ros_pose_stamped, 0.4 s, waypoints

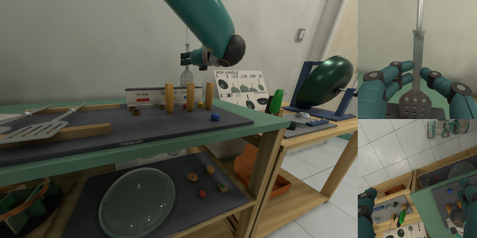R 329 -295 341, -1 0 -100, 0 100 0, 126, tips 0 -75 146, 12 74 147, -12 74 147. L 751 -41 193, 92 40 0, 40 -92 0, 8, tips 0 12 145, 12 -13 146, -12 -13 146. Base. Camera 185 0 138, 94 0 -35, 0 -100 0
right_pose: {position: {x: 0.3293, y: -0.2950, z: 0.3409}, orientation: {x: -0.001, y: -1.000, z: 0.002, w: 0.004}}
right_gripper: {position: 0.1261}
right_thumb: {thumb_x: 0.0000, thumb_y: -0.0749, thumb_z: 0.1456}
right_index: {index_x: 0.0115, index_y: 0.0737, index_z: 0.1467}
right_middle: {middle_x: -0.0115, middle_y: 0.0737, middle_z: 0.1467}
left_pose: {position: {x: 0.7509, y: -0.0408, z: 0.1932}, orientation: {x: -0.694, y: -0.143, z: -0.691, w: 0.144}}
left_gripper: {position: 0.0084}
left_thumb: {thumb_x: 0.0000, thumb_y: 0.0124, thumb_z: 0.1451}
left_index: {index_x: 0.0115, index_y: -0.0131, index_z: 0.1462}
left_middle: {middle_x: -0.0115, middle_y: -0.0131, middle_z: 0.1462}
base: {forward: 0.0000, left: 0.0000, turn_left: 0.000}

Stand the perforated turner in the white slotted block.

right_pose: {position: {x: 0.3291, y: -0.2952, z: 0.3409}, orientation: {x: -0.001, y: -1.000, z: 0.002, w: 0.004}}
right_index: {index_x: 0.0115, index_y: 0.0736, index_z: 0.1468}
right_middle: {middle_x: -0.0115, middle_y: 0.0736, middle_z: 0.1468}
left_pose: {position: {x: 0.7510, y: -0.0410, z: 0.1805}, orientation: {x: -0.694, y: -0.143, z: -0.691, w: 0.145}}
left_gripper: {position: 0.0000}
left_thumb: {thumb_x: 0.0000, thumb_y: -0.0038, thumb_z: 0.1379}
left_index: {index_x: 0.0115, index_y: 0.0007, index_z: 0.1403}
left_middle: {middle_x: -0.0115, middle_y: -0.0002, middle_z: 0.1412}
base: {forward: 0.0000, left: -0.0001, turn_left: 0.000}
